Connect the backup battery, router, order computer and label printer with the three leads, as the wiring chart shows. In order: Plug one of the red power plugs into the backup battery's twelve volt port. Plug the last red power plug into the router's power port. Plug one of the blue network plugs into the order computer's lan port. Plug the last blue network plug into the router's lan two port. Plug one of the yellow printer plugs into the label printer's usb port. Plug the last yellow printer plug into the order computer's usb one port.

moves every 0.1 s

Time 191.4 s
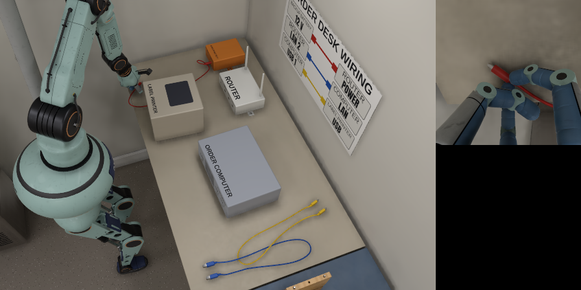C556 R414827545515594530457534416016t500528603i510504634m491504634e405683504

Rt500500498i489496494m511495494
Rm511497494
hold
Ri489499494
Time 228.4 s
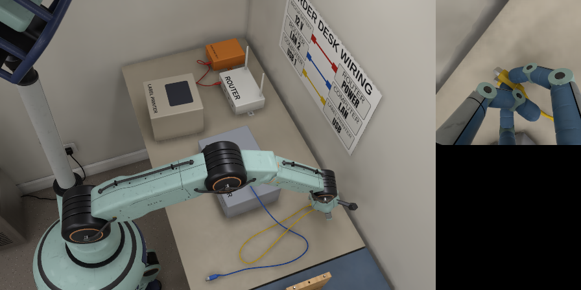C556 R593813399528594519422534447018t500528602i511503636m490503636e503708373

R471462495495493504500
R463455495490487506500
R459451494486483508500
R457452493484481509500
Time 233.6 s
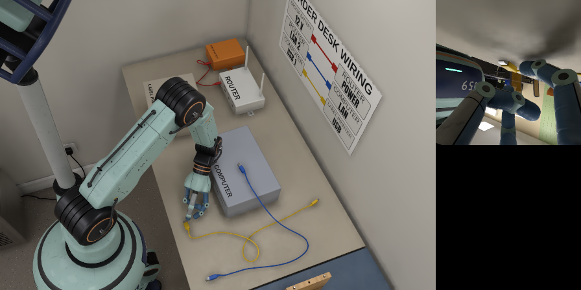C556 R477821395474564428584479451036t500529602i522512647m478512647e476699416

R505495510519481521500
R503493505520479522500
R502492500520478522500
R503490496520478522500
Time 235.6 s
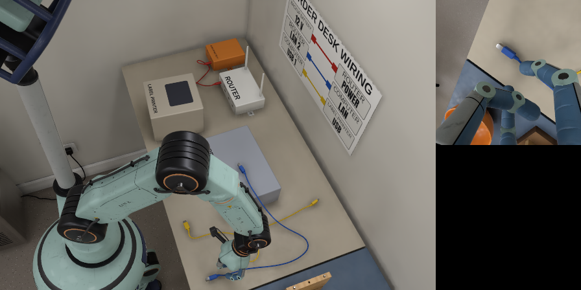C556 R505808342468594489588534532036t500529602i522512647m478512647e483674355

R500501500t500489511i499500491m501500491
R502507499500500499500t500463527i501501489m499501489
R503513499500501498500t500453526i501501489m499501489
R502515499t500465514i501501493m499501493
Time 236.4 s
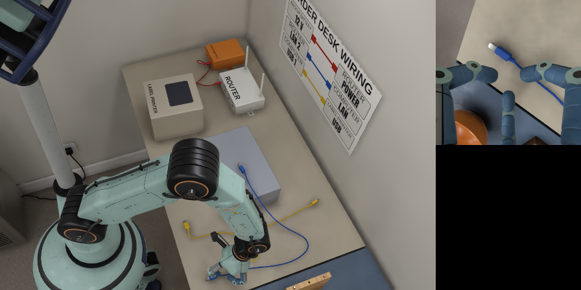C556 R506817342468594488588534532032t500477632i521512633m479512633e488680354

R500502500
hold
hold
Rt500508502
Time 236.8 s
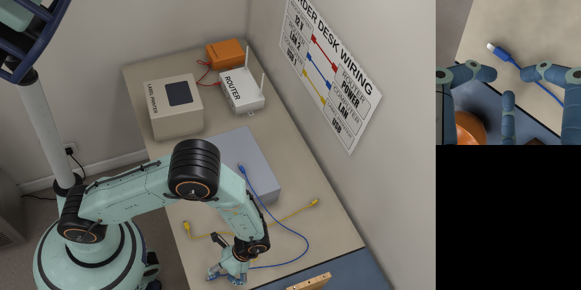C556 R506817342468594488588534532032t500476633i521512633m479512633e488680354

Rt500509506
Rt500515499
Rt500520490
Rt500520489
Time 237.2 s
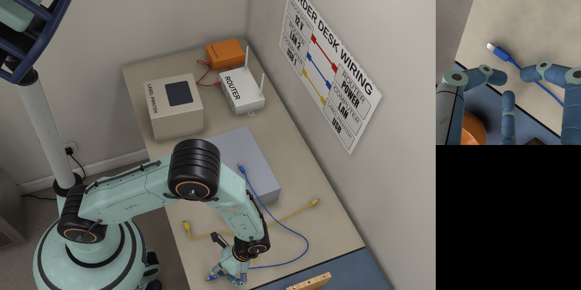C556 R506817342468594488588534532021t500494632i521512633m479512633e488680354

Rt500519487
Rt500517485
Rt500516484
Rt500514483
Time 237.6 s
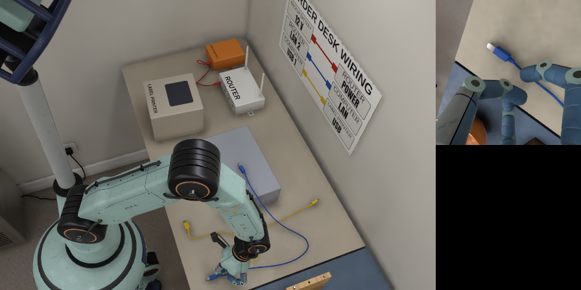C556 R506817342468594488588534532028t500517614i521512633m479512633e488680354

Rt500510487
Rt500506492
hold
R499501500
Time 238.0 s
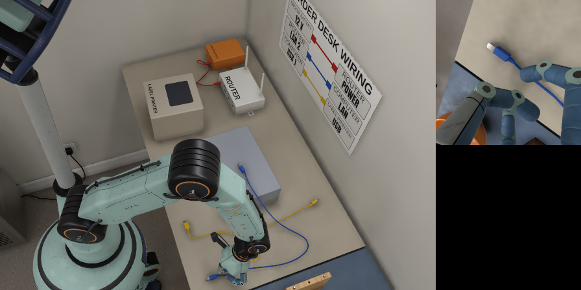C556 R506817342468594488588534532035t500528601i521512633m479512633e488680354

R491505499
R482509498501500499500t500500501
R480512498501499498500t500500502
R483513499500499498500
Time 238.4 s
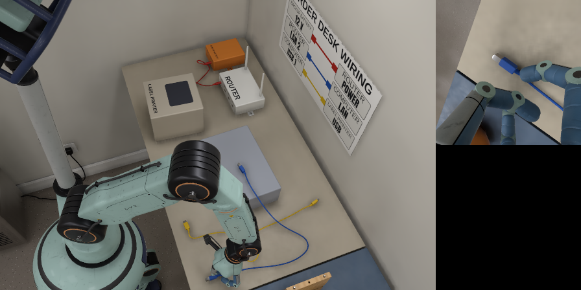C556 R500821341470595489589532533035t500528602i521512633m479512633e488680353

R490514499
R497513500500500499500
R500508500
hold
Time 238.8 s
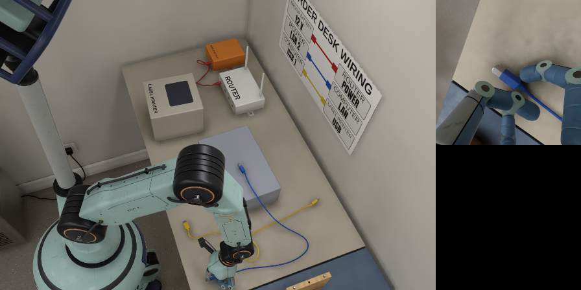C556 R498826341471595489589531533035t500528602i521512633m479512633e491683353

hold
hold
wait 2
R501500500
hold
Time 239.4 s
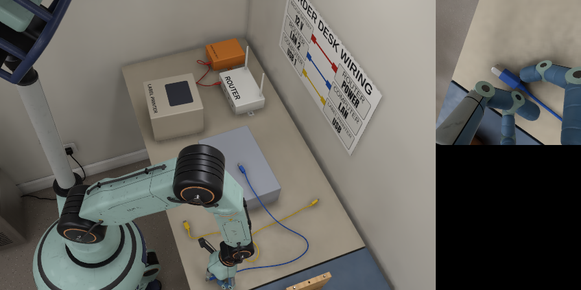C556 R498826341471595489589531533035t500528602i521512633m479512633e491683353

hold
hold
Ri493496502m507496502
hold
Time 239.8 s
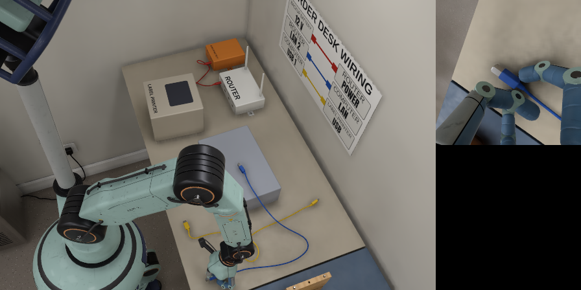C556 R498826341471595489589531533033t500528603i520512634m480511634e491683353

Ri493496502m507496502
Ri491495499m509495499
Ri490494497m510494497
Ri490494496m510494496
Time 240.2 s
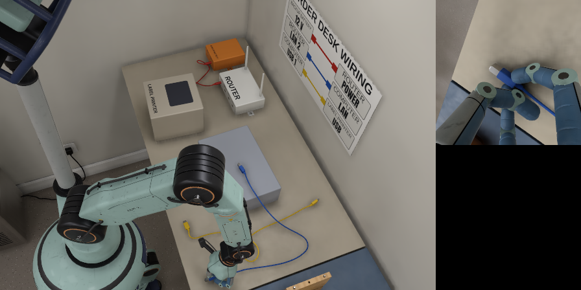C556 R498826341471595489589531533020t500528603i512505636m488505636e491683353

Rt500500499i488495494m511495494
Rt500500498m511497494
Ri489499494m511499494
hold
Rt500500501
hold
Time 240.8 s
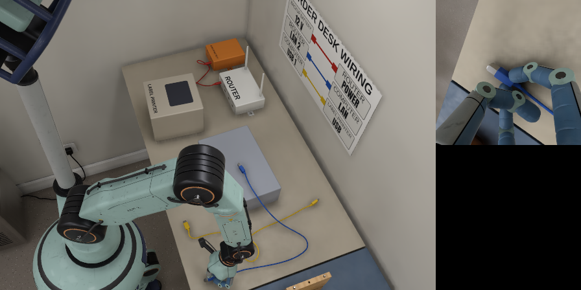C556 R498826341471595489589531533019t500528601i512503636m488503636e491683353

R500498500
R500491500
R500482500
R499475500
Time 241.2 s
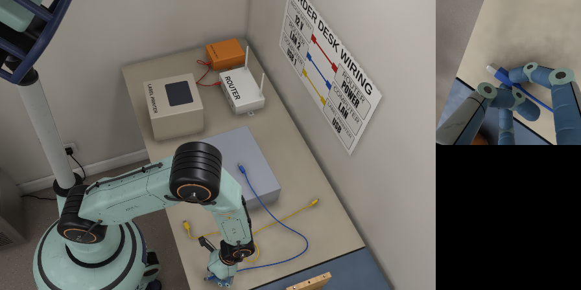C556 R498822341471595489589531533019t500528602i512503636m488503636e488680353

R500474500
R500483500
hold
hold
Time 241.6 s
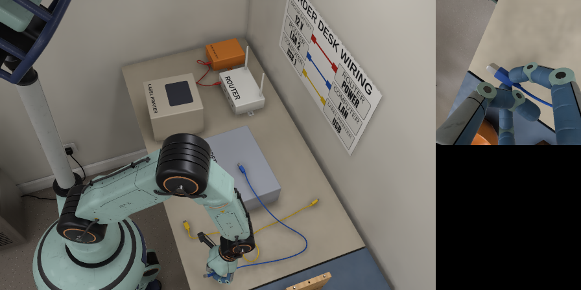C556 R498815341471595489589531533019t500528602i512503636m488503636e483674354

hold
hold
R502487502500500497500
R505472504501499494500
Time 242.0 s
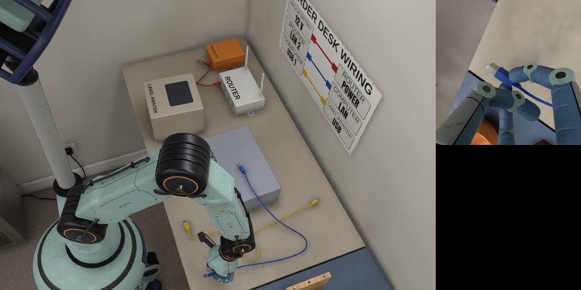C556 R498813341473596489590529533019t500528602i512503636m488503636e481673354

R507459505508499491500
R509452506515500490500
R511449506519500487500
R511450507520499484500
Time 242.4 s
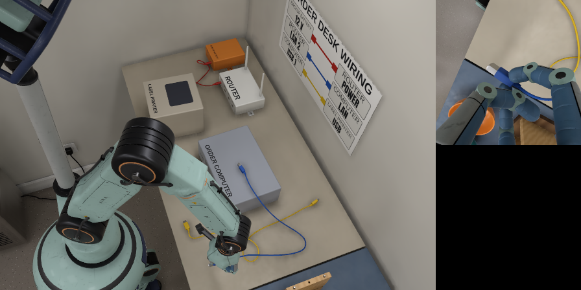C556 R503793344489599506592508537019t500528602i512503636m488503636e462659352

R514450509519498481500
R515451510518496478500
R516452511516495475500
R517452511513494472500
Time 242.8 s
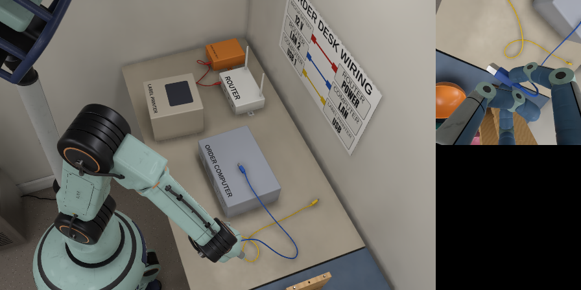C556 R510771349519593532586469540019t500528602i512503636m488503636e442650353

R517452510509494470500
R517454511506494470500
R516463513503494477500
R514478513501494487500
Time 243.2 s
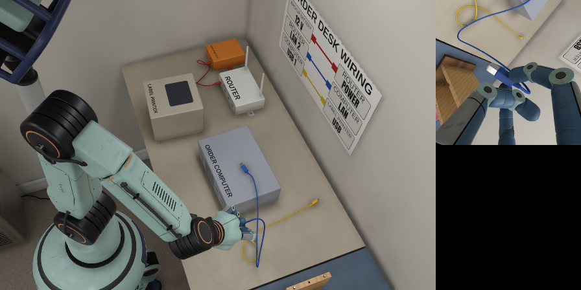C556 R518751354550575543562434543019t500528602i512503636m488503636e428647358

R505513510504496501500
R496547506508499512500
R493561503512503516500
R492560503516506516500
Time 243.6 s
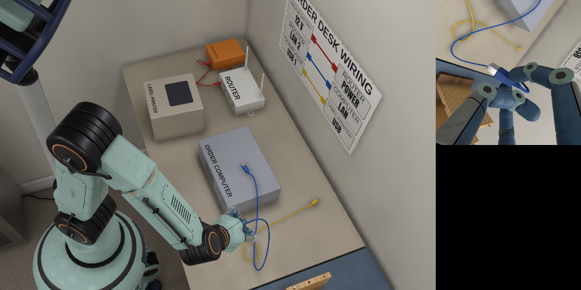C556 R517766358541575552569437537019t500528602i512503636m488503636e444650351

R490558504522510514500
R490557503525514513500
R491555502525517511500
R490557502524520510500
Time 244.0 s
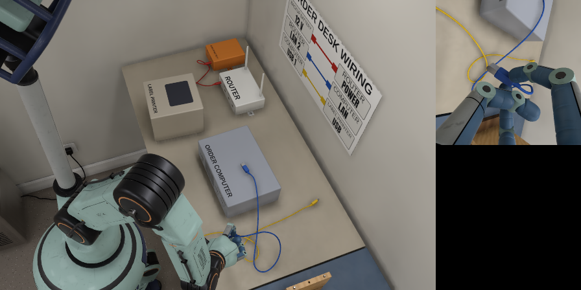C556 R513791360539561569584446500019t500528602i512503636m488503636e472668333

R488559501521522509500
R487559500518523508500
R488550500512518506500
R491537500506511505500
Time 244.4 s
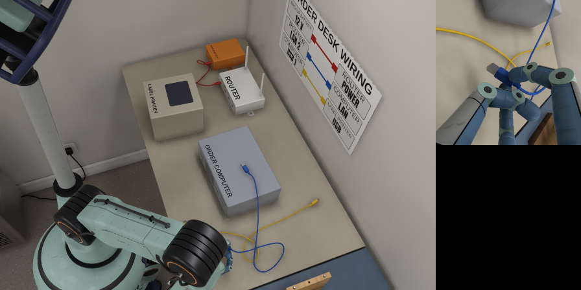C556 R509815360554548569584461462019t500528602i512503636m488503636e490699315

R494522500503505503500
R497511500
R499505500500500501500
hold
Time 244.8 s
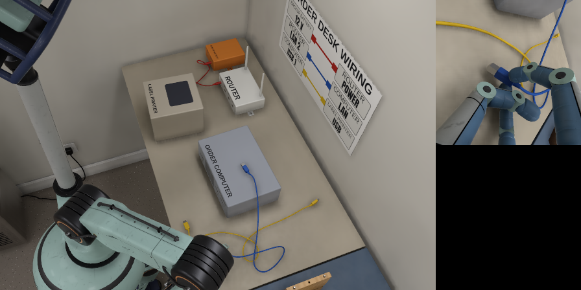C556 R507822360555547568583465457019t500528602i512503636m488503636e492707312

hold
hold
hold
hold
hold
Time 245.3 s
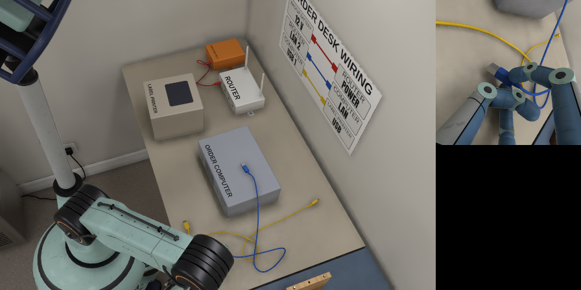C556 R507822360555548568583465457019t500528602i512503636m488503636e492707313

Rt500500498i507504498m493504498
Ri509508503m491508503
Rt500500499i512510506m488510506
Rt500500501i509508506m491508506
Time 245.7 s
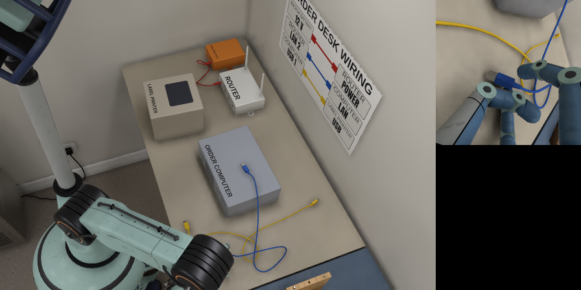C556 R507822360555548568583465457035t500528600i521511639m478511639e492707313

Ri501502504m499502504
Rt500500502i497499503m503499503
Ri496498503m505498503
Ri498499503m502499503
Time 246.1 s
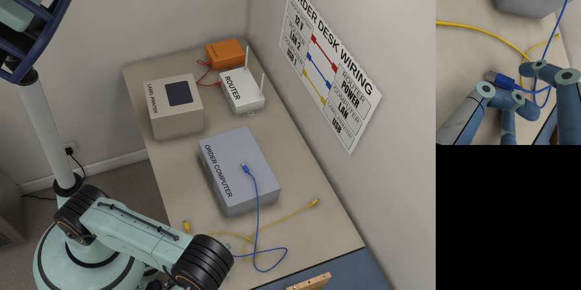C556 R507822360555548568583465457034t500528602i521511644m479512644e492707313

Ri501501503m500500503
Rm499501502
hold
Ri500500501
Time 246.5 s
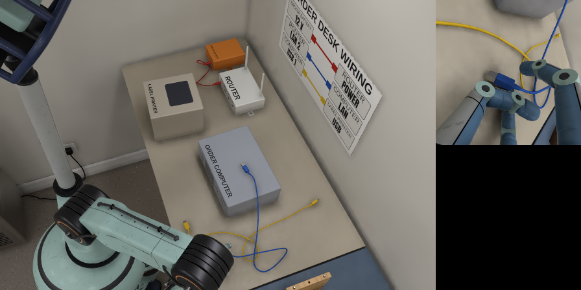C556 R507822360555548568583465457036t500528602i522513646m478512646e492707313

R499500499
R497500496501502501500
R493498492502504502500
R489491486507505508500
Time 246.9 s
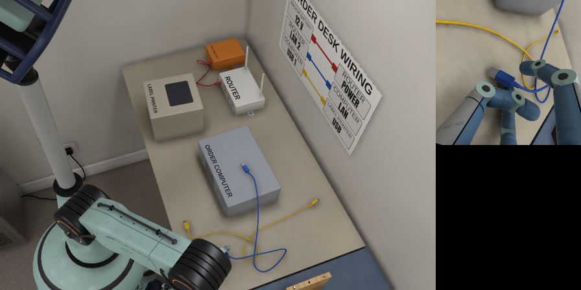C556 R505821358556548568583469453036t500528602i522512647m478512646e491707310

R486484484513504514500
R491482489514497517500
R498484495512490519500
R502487498506485521500
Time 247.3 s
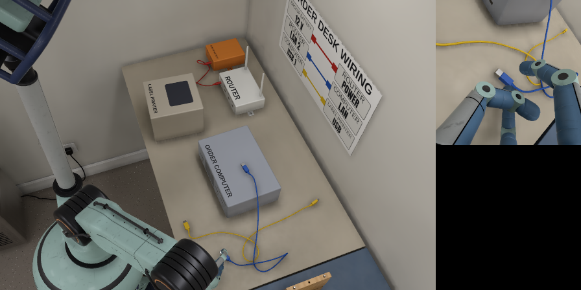C556 R501813354539547579590501456036t500528602i522512647m479513646e484698307

R502489500500482523500
R503490501494481523500
R505492501489482523500
R508493501483483523500
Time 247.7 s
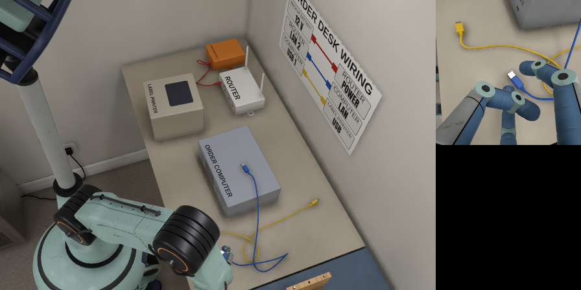C556 R502810354498563578593529479036t500528602i522512647m479513646e485688320

R509494501478484522500
R511496503475486518500
R514497504471488515500
R518498505469491510500
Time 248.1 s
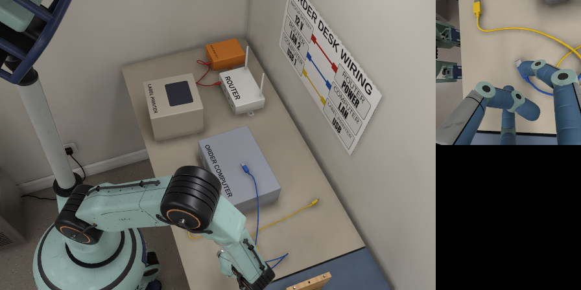C556 R506808354467583544587545481036t500528602i522512647m479513646e487681339

R523499506469493506500
R525499506474495501500
R523500505481497498500
R513500503490499498500
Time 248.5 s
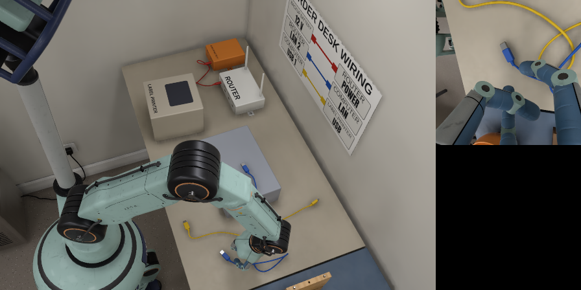C556 R516808355464592512588538472036t500528602i522512647m479513646e488680353

R504500501
R500500500
hold
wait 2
R498501497500507499500t500477520i499500485m500500486
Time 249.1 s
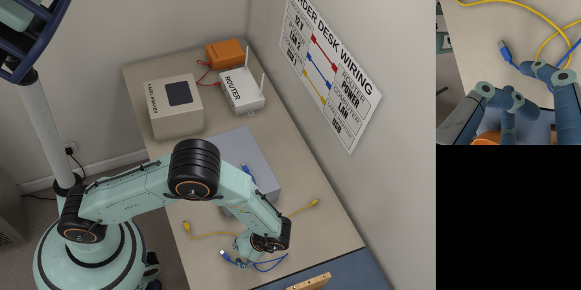C556 R517808356464593511588537472036t500528602i522512647m479513646e488680354

R496502495500514498500t500452530i499500486
R494505492500517498500t500456524
R493509490500518500500t500473510i502501497
R495512492501515501500t500488503
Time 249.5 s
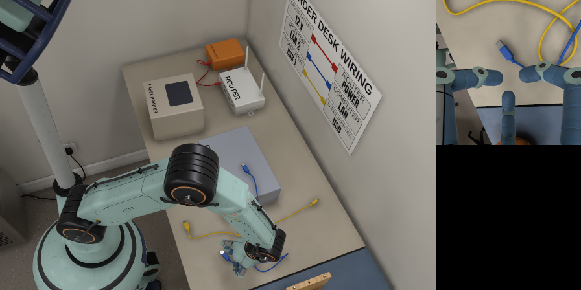C556 R515811353469593519580536452028t500481632i520512633m479512632e487679350

R497513495500511501500
R498511497500508500500t500497502
R499510498500506500500t500499500
R499508499
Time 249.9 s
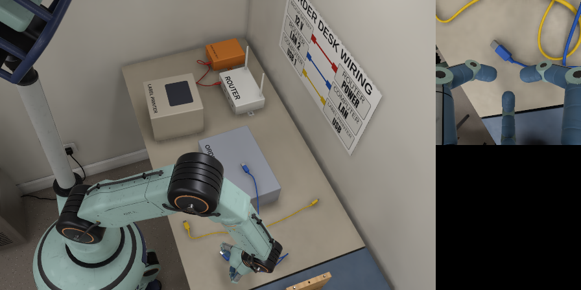C556 R514816351472593524572537441033t500476634i521512633m479512632e489682347

R500505500500502501500
R500502501
hold
hold
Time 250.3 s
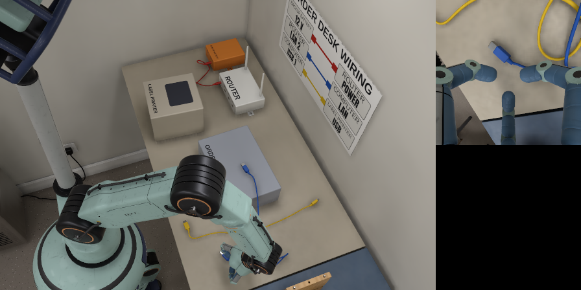C556 R513817351471593524571538440033t500476633i521512633m479512632e490683346

hold
Rt500511504
Rt500512503
Rt500518494
Rt500520489
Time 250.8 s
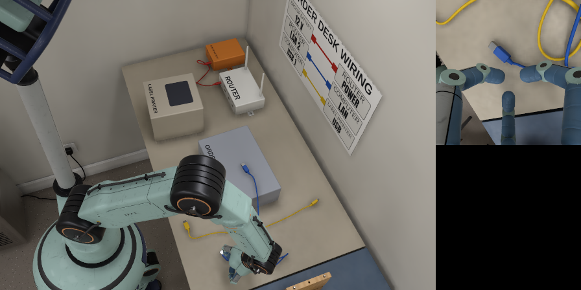C556 R513817351471593524571538440024t500489634i521512633m479512632e490683346

Rt500520488
Rt500518486
Rt500516484
Rt500515483
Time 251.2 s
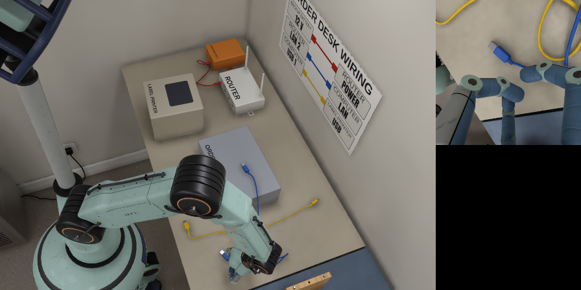C556 R513817351471593524571538440024t500511619i521512633m479512632e490683347

Rt500513485
Rt500509489
hold
Rt500502498
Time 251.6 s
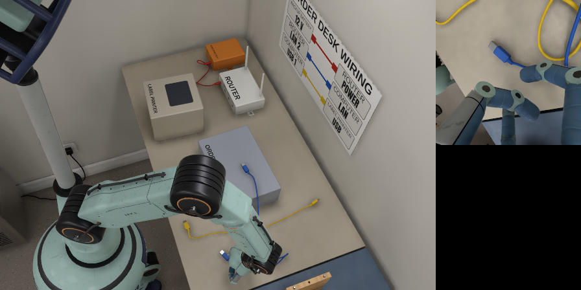C556 R513817351471593524571538440035t500527600i521512633m479512632e490683347

R499502501500501500500t500501501
R495509508501505500500
R490516515501509501500t500500502
R492519512
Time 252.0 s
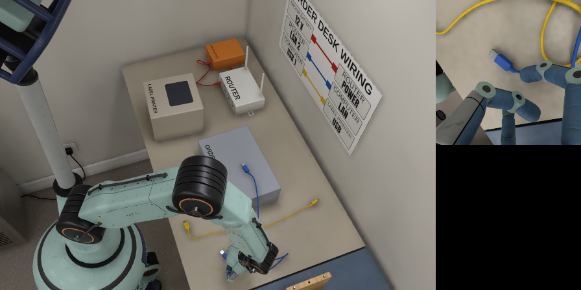C556 R511821355472592527566539436036t500528601i521512633m479512632e491685347

R497518505500503500500t500500501
R500512500
hold
R500500500
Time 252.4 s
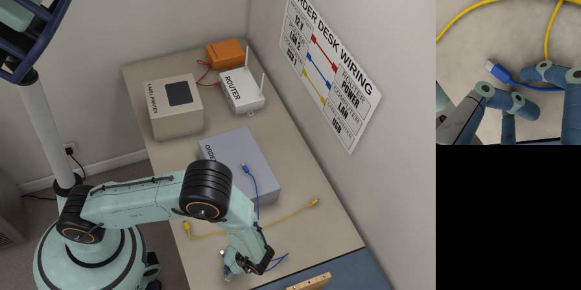C556 R511826356473592528564539434036t500528603i521512633m479512632e494688347

hold
Ri493496502m507496502
hold
Ri493496502m507496502
